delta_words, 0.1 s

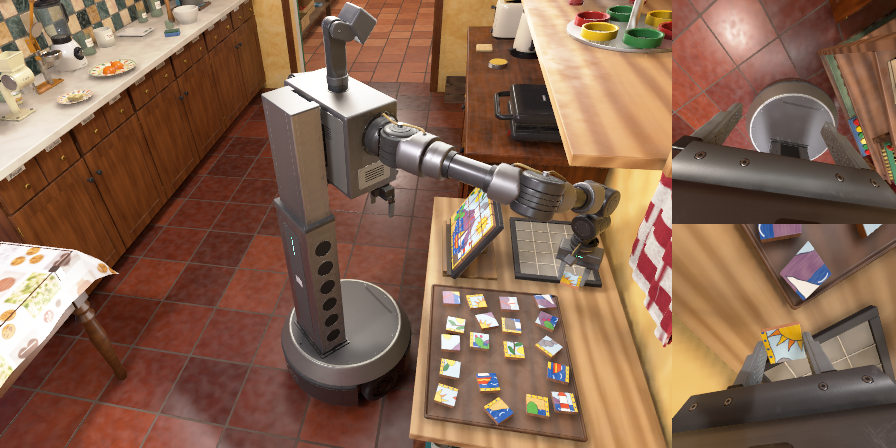R 619 1036 976, 0 100 0, -86 0 52, 49. L 107 1182 1566, 0 100 0, 55 0 -84, 110. Base. Camera 1826, -5 63 78, 100 7 0

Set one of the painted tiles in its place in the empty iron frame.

R right 40 away 58 ccw 6 close 5 L right 0 tipaway 0 B500500500
